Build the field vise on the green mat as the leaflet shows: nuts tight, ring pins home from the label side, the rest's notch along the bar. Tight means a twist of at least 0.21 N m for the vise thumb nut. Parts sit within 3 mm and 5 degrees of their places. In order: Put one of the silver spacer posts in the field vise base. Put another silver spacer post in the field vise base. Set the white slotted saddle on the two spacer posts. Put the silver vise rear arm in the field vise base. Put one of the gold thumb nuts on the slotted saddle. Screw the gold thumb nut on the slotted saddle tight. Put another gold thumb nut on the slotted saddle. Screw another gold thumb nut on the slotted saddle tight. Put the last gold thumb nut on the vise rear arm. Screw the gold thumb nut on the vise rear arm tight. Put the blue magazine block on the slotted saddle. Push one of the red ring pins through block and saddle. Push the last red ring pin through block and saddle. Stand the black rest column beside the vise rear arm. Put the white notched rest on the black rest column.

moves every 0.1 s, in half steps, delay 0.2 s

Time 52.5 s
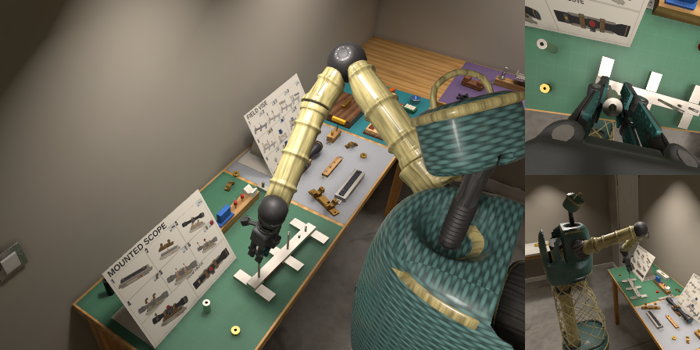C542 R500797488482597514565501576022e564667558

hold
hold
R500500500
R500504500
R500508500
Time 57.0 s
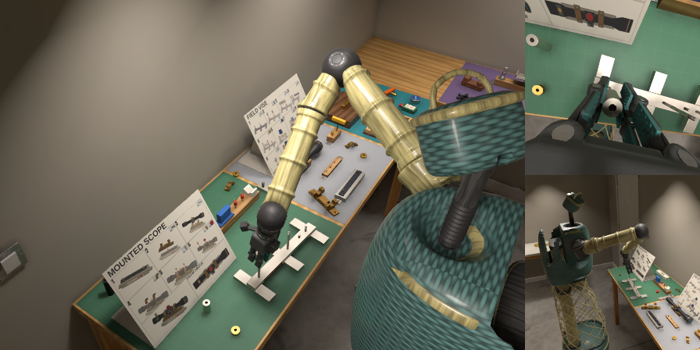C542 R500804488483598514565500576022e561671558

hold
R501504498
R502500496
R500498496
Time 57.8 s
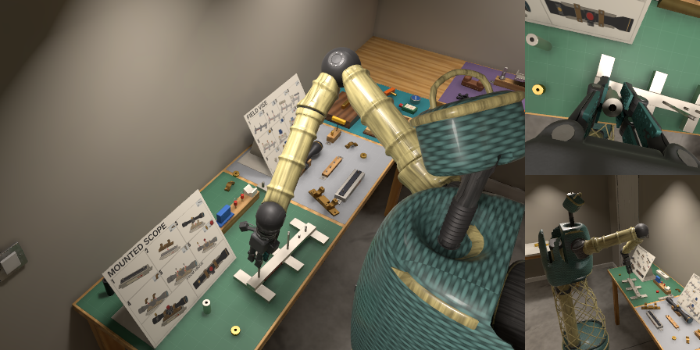C542 R500803488484598513565500576022e561671557

hold
R503500499
R505500498
R505502498
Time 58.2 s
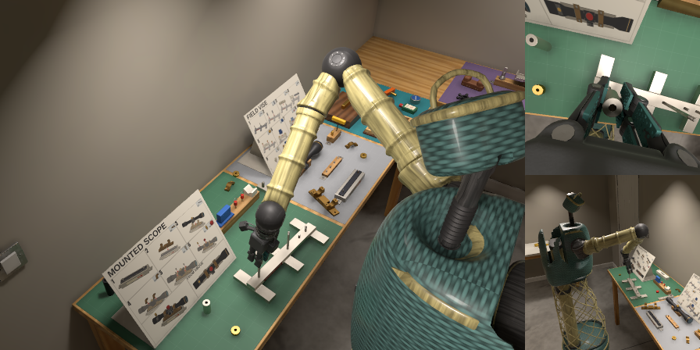C542 R500804488484598513565500576022e561671557

R501502498
R499502497
R497502496
R496502498
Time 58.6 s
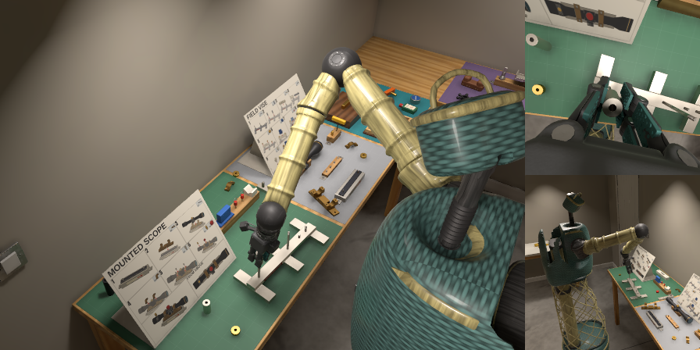C542 R500804488484598513565500576022e561671557

hold
R501500503
R504500505
hold
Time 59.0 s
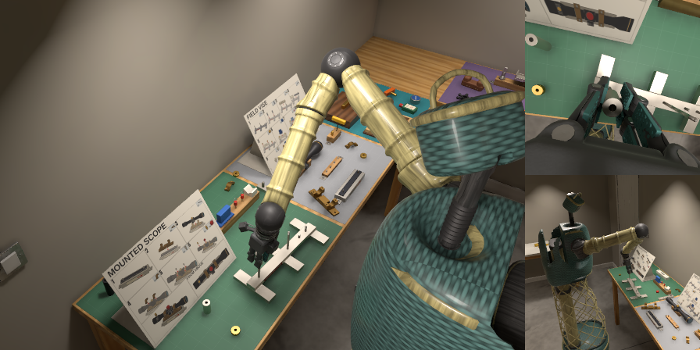C542 R500804488485598513565500576022e560671557

R503502499
R501502498
hold
hold
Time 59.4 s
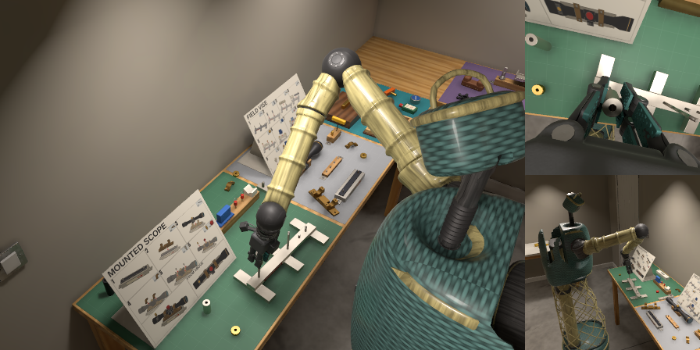C542 R500804488484598513565500576022e561671557

hold
R501502498
R501504498
hold
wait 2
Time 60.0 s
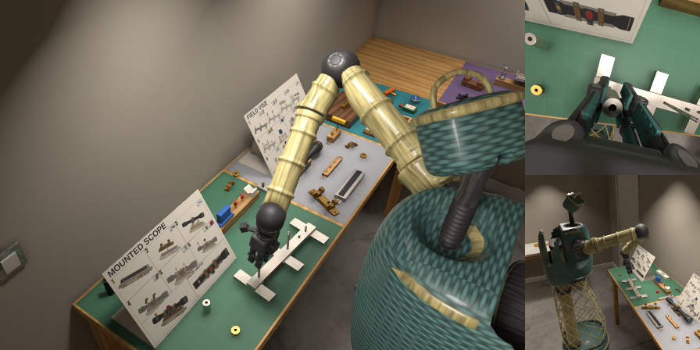C542 R500805488484598513565500576022e560672557

hold
R500518500
R500540500
R500556500e478546502
R503562499e478552502
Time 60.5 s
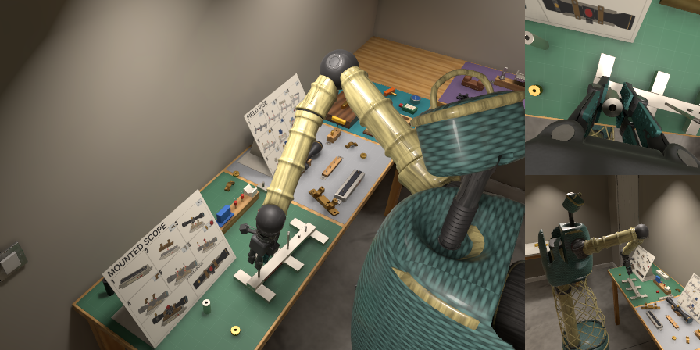C542 R500808488484598513565500576022e559673557

R503556499e481546501
R503544499e487534502
R503528499e491526500
R503520499
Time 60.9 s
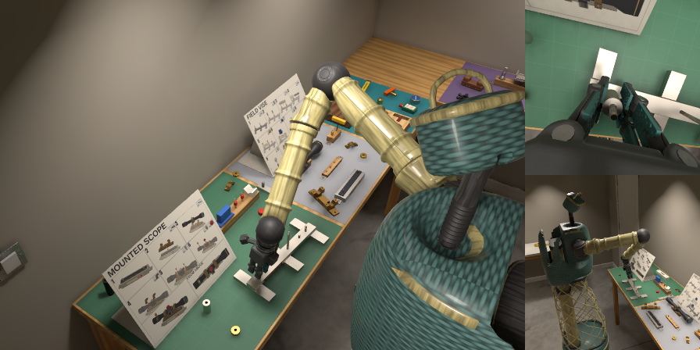C542 R500820488484598513565500576022e555683558

hold
hold
hold
R503500499500500500523
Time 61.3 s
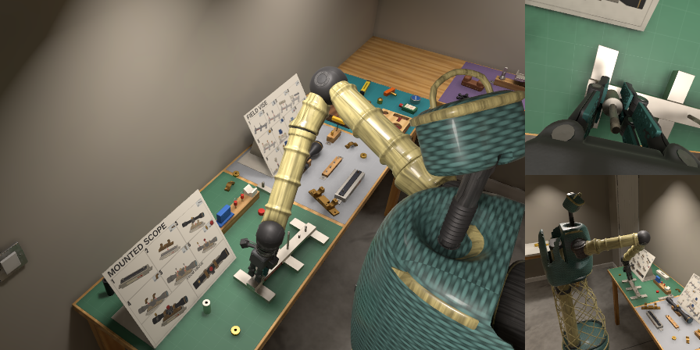C542 R500824488484598513565500576022e553687558

hold
hold
R500498500
R498498499
hold
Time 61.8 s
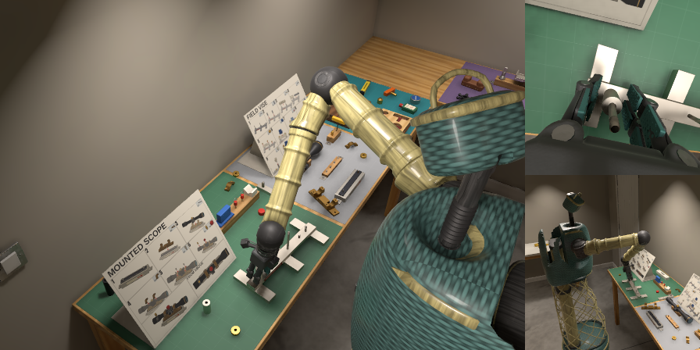C542 R500824488484598513565500576045e553687558

hold
hold
R501486498
R502466496
R502440496
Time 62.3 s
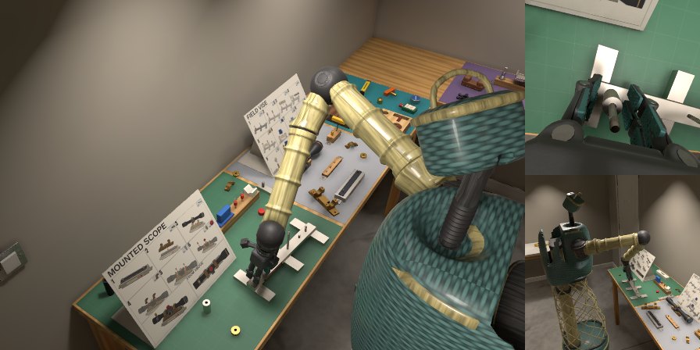C542 R500824488484598513565500576045e553687558

R505418496e527438496
R499404493e531430494
R490404490502498501500e526430489
R470422475504496505507e495446475
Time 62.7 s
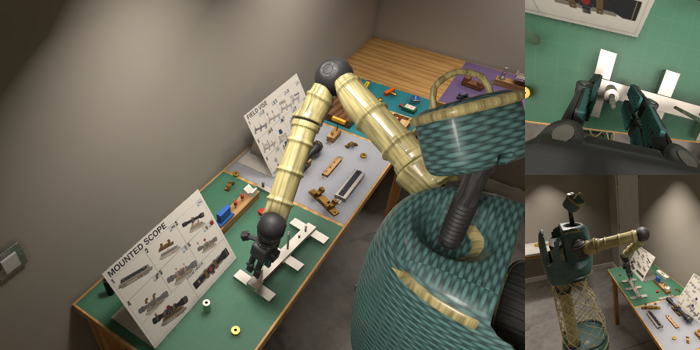C542 R501812487484598513565500576045e557677557

R444456452509492509500e451472460
R426488435511488513500e417496447
R420510430510486515500e407514441
R421520432509488516500e408524439
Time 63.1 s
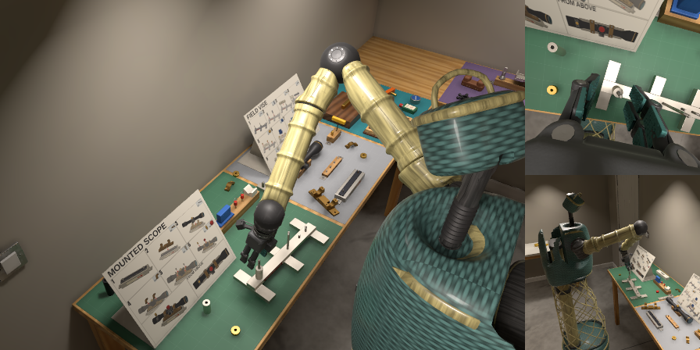C542 R495795482480597516562500578052e556665553

R425524432509488516500e412532439
R427528433509488516500e419536440
R429530437509488516500e426536440
R441530450507490513500e441534450
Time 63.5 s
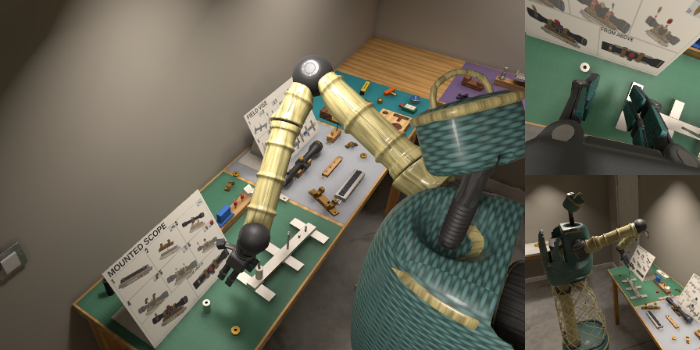C542 R478799467468592521554500584052e536670539

R465532468504494509500e459534467
R485530485e475530482
R496528495e488526496
R497520501e496520503
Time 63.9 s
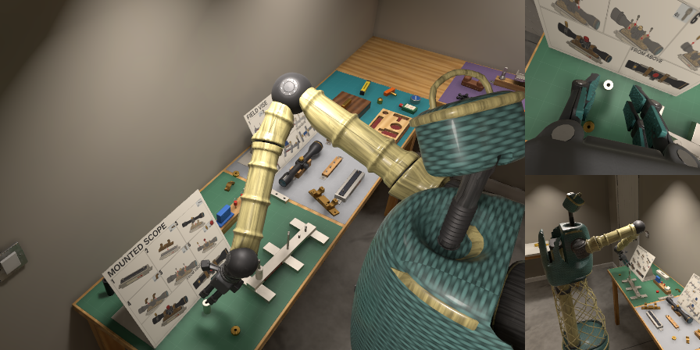C542 R466805456459588523549499587052e523677528

R500514500
R500508500
hold
hold
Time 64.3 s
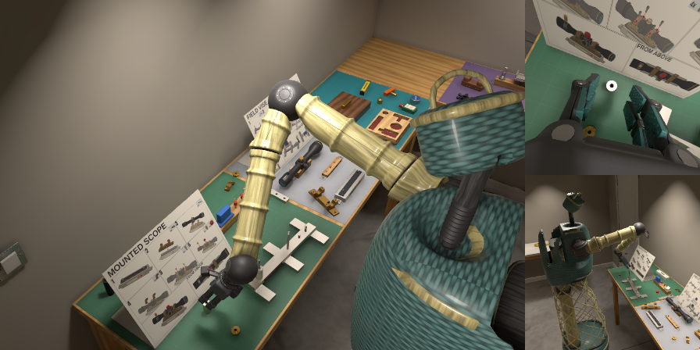C542 R465810456458588523548500587052e521681528

R500500500
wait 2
R496520503
R490544506
R485560508
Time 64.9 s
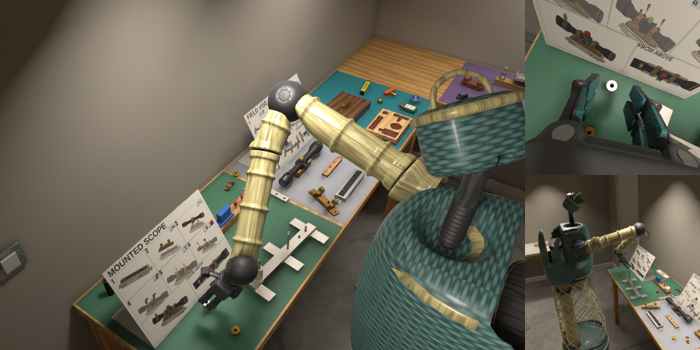C542 R465811456458588523548500588052e521682528

R484564509e488552501
R485556508e489548499
R486544509e492536498
R489530508e495526497
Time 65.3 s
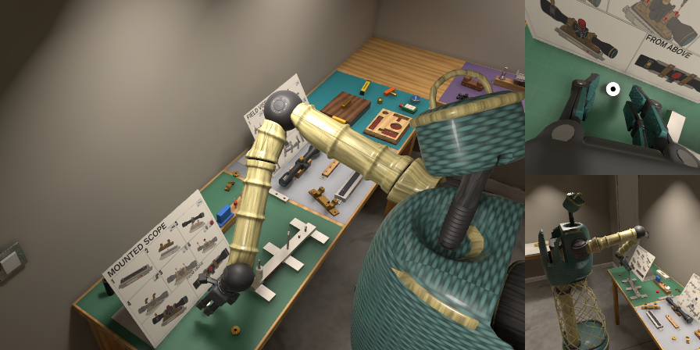C542 R462822458458588523548500587052e518690527

R490522506e496518498
R494514503e498514499
R497508501
R498504499
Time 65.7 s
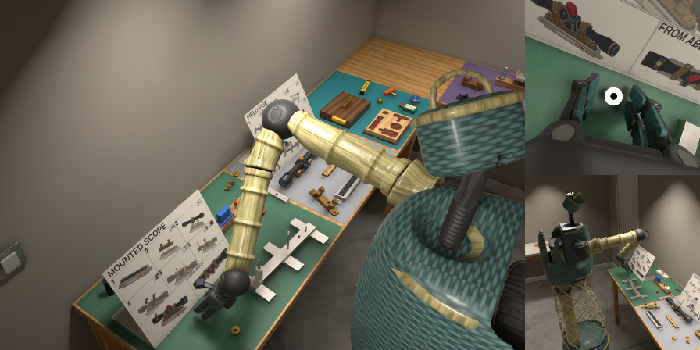C542 R459830459458588523548500587052e517696526

hold
R500500500
hold
R500500500
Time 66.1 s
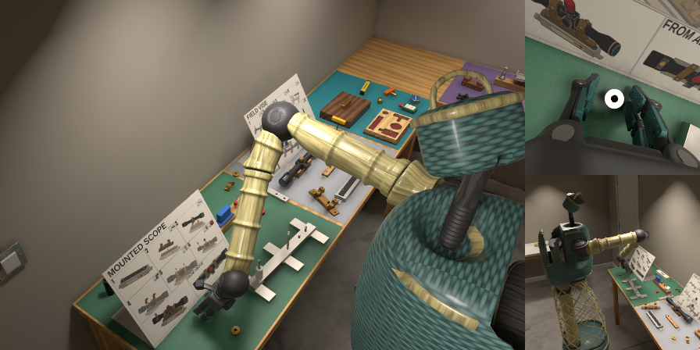C542 R459831460458588523548500588052e517698526

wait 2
R500500500500500500460
R500500500500500500460
R500500500500500500460
R500500500500500500474
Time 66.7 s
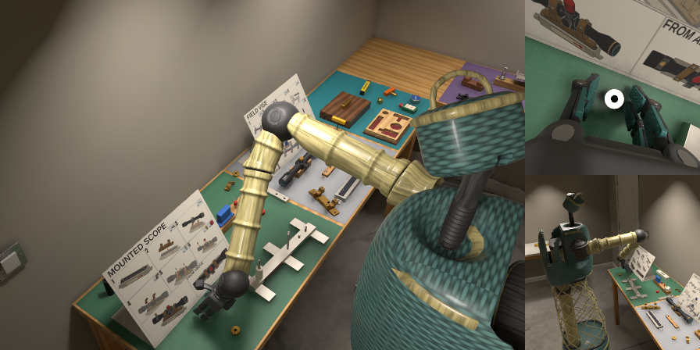C542 R459831460458588523548500588038e517698526

hold
hold
R500488500
R500466500
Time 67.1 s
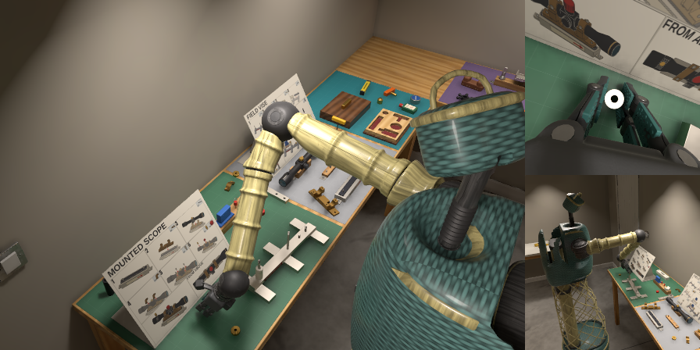C542 R459831460458588523548500588024e517698527

R505442512499508497500
R518428535497522496500e532446529
R528430558494536494500e548452546
R538442577492548494500e556462553
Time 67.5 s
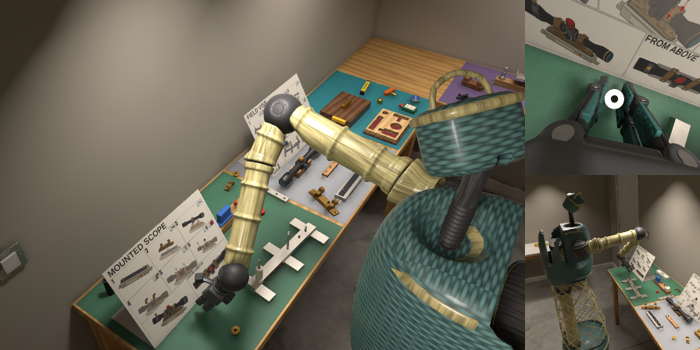C542 R460822462460588524552500585024e518692527

R545454585492556494500e562470558
R552458585495556493500e562472554
R562460579497556494500e560476548
R568458575498556495500e565472548
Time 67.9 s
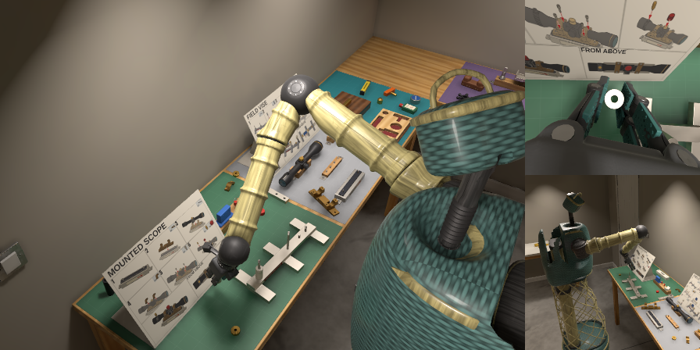C542 R468810478473591531579502561024e530683539

R573460571500554496500e563476543
R577464568503552495500
R581466561503550495500
R585464557505548496500
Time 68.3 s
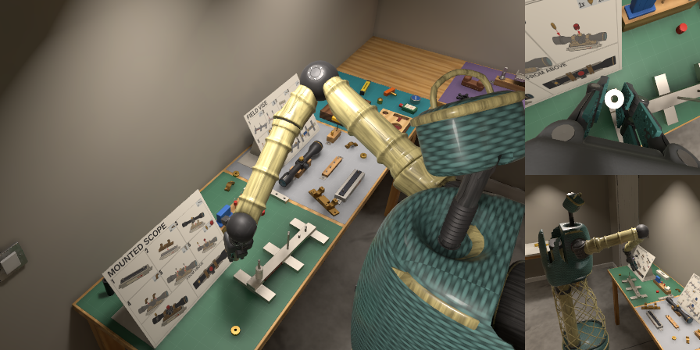C542 R483802494490592537597500526024e545678549

R590466553508546498500
R593466550510546499500e567482532
R593468547510544499500
R594470546508542498500
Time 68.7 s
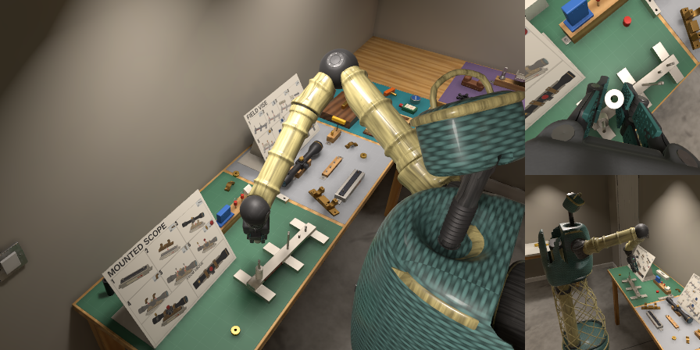C542 R501794506504591541600499492024e559672557

R589478541508540498500
R580488536508536498500
R557502526508526498500
R527520510e505516507
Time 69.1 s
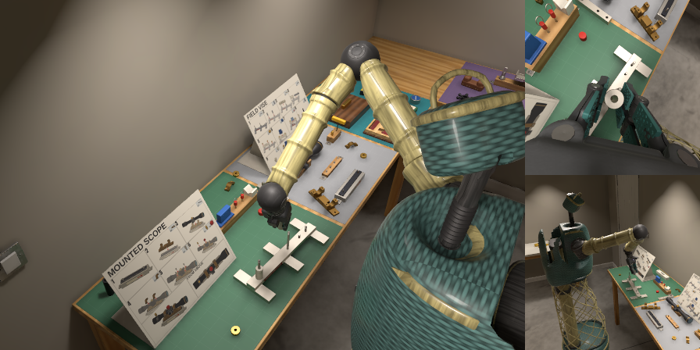C542 R521789515517589542593500463024e575669563

R506528501e487524502
R498526499
R500518500
R503514499
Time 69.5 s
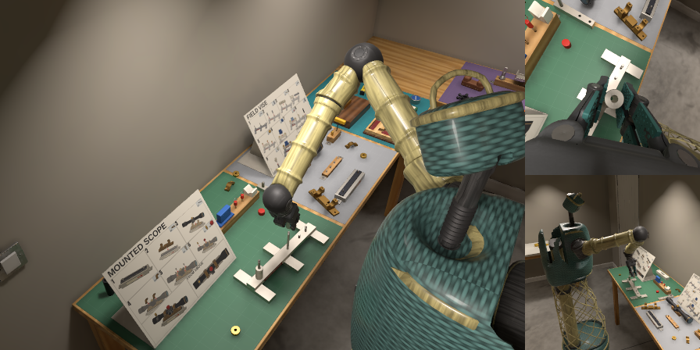C542 R526793518522587543589500455024e578671565

R501508498
hold
R498500499
hold
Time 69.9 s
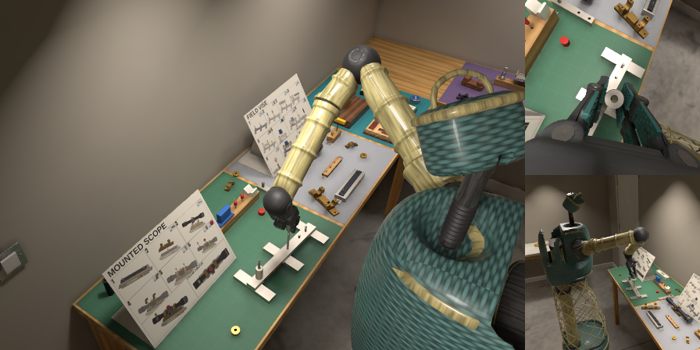C542 R526796518522588543589500455024e577673565

hold
R500500500
hold
hold
hold
R501500498
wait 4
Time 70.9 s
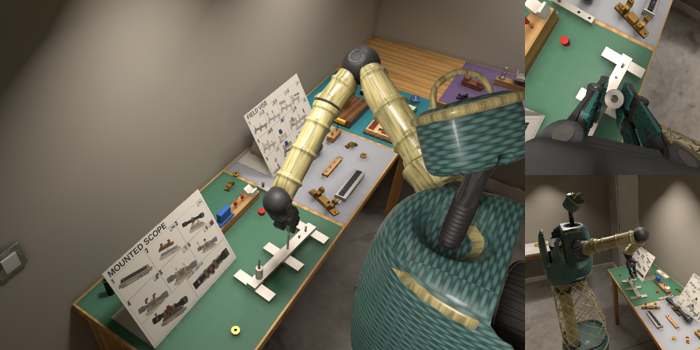C542 R526796518521588543589500455024e577673565

R498504499
R498508499
R500508500499500502500
R500506500
R500506500
R500508500
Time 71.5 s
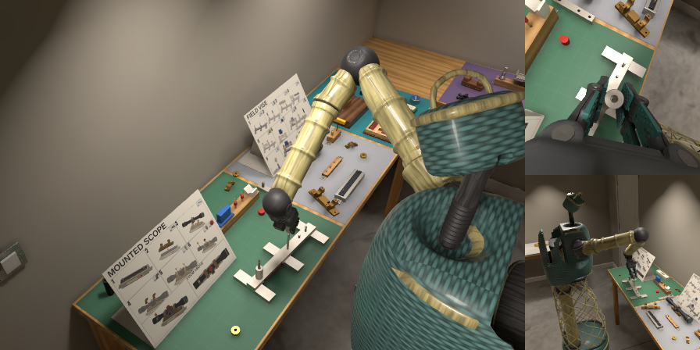C542 R526798518521588543589501455024e576674566

R498510499
R498510499
R500510500
R501510498499500502500
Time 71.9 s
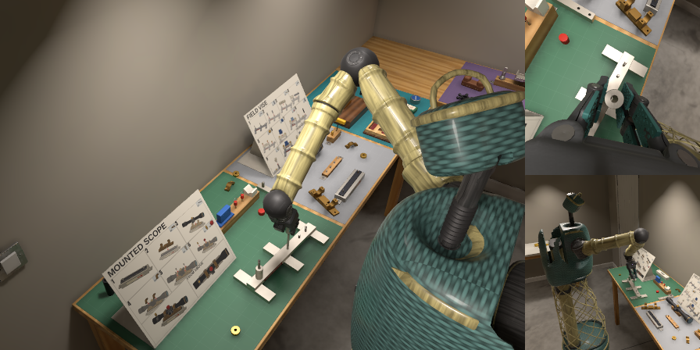C542 R526800518521588543589501455024e575675566

R501508498
R500508500
R498510499
R499510497
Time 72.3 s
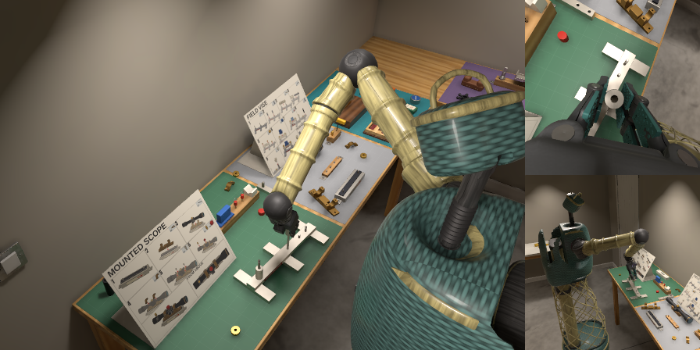C542 R526802518520588543589501455024e575677566

R501510498
R501508498
hold
hold
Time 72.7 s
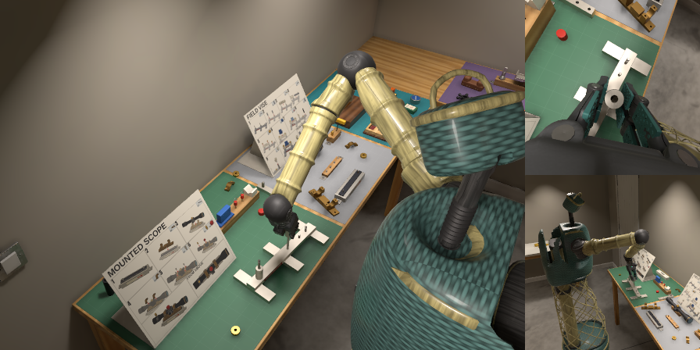C542 R526804518520588543589501455024e574678566

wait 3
R499498497
hold
hold
R499518497
R499538497e484530500
R499556497e480540503
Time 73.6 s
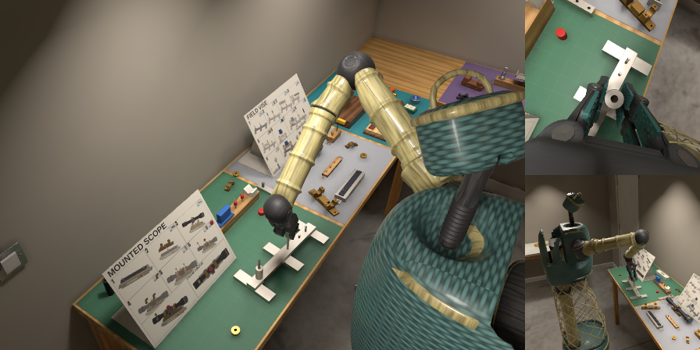C542 R526806518520588543589501455024e573679566

R499562497e476546498
R502556496e477540497
R502544496e485532499
R499530497e491524500
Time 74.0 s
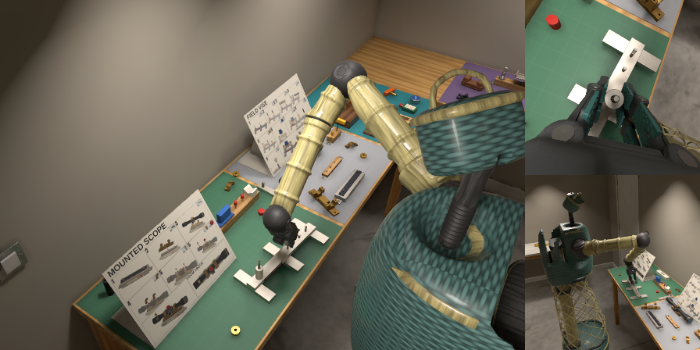C542 R526818518521588543589501455024e568688565

R499520497
R502510496
hold
hold
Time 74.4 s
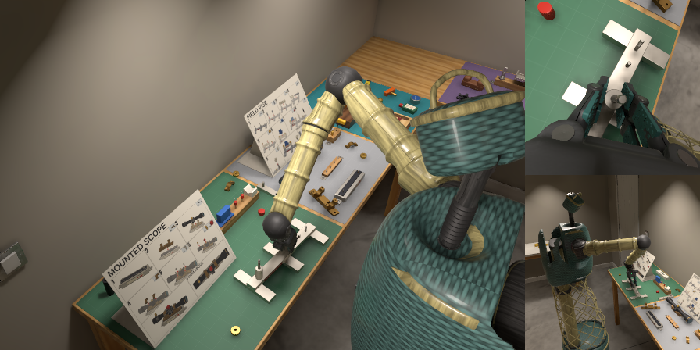C542 R526823518520588543589501455024e566691565

R499498497500500500500
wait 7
R501500498500500500521
hold
hold
hold
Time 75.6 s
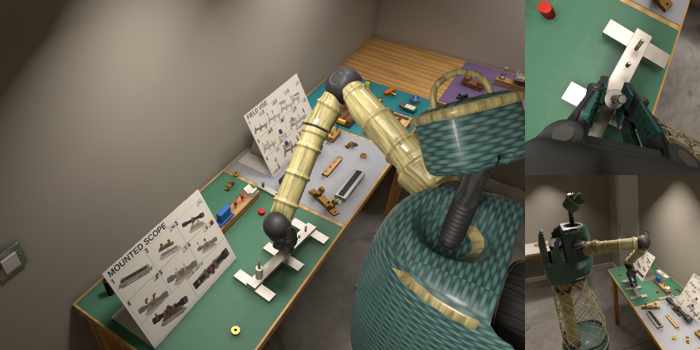C542 R526823518520588543589501455024e566691565

R500500500
hold
R499494497
R497474494
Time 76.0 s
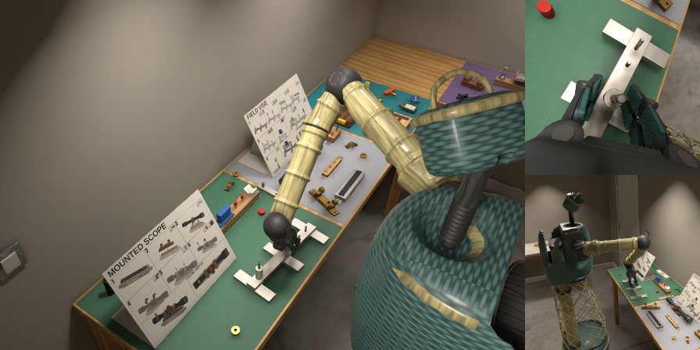C542 R526823518520588543589501455045e566691565

R495450488
R495424488
R490408493499506502525e533442502
R477412508496524507500e550454509
